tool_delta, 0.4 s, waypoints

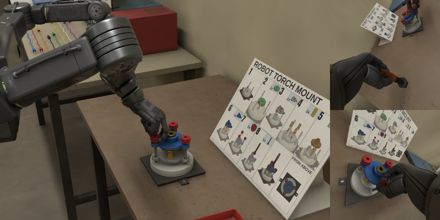R -44 596 1002, 0 100 0, 95 0 -31, 14, tips 18 30 102, 21 53 105, 3 60 106, -8 36 47, -18 35 43. L -160 526 1407, 0 100 0, -90 0 43, 15, tips 12 -24 105, 17 -53 106, 4 -51 105, -10 -45 102, -23 -46 92. Base. Camera 715, -1 46 89, 100 2 0

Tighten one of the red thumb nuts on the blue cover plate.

R498498499500500515486t499523489i497485495m501476490r500499501l500500500 L501500499500500500485t503486496i500513495m500502499r500500500l500500500 B500500500
